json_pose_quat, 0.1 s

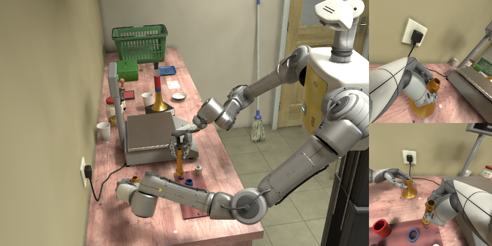R 603 -75 125, 14 42 -90, 95 -31 0, 15, tips 16 33 134, 26 64 135, 7 66 135, -11 45 61. L 776 32 72, -17 -87 -45, -98 19 0, 28, tips 14 -25 134, 25 -67 135, 6 -72 135, -11 -70 131. Base. Camera 526 1115 941, 4 -87 -49, -100 -2 -4
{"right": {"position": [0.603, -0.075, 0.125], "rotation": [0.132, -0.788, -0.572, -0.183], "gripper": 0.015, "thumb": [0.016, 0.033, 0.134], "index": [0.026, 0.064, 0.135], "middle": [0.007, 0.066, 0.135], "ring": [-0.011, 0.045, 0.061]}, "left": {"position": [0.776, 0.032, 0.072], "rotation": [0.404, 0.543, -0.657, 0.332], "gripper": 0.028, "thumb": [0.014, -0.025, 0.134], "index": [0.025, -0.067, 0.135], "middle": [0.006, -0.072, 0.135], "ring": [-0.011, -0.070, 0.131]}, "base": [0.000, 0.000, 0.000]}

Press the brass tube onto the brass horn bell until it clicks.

{"right": {"position": [0.619, -0.061, 0.163], "rotation": [0.130, -0.786, -0.576, -0.180], "gripper": 0.001, "thumb": [0.017, 0.047, 0.130], "index": [0.024, 0.057, 0.133], "middle": [0.007, 0.060, 0.133], "ring": [-0.011, 0.047, 0.060]}, "left": {"position": [0.753, 0.031, 0.075], "rotation": [0.407, 0.537, -0.661, 0.330], "gripper": 0.014, "thumb": [0.015, -0.042, 0.131], "index": [0.023, -0.055, 0.132], "middle": [0.006, -0.067, 0.133], "ring": [-0.011, -0.069, 0.131]}}
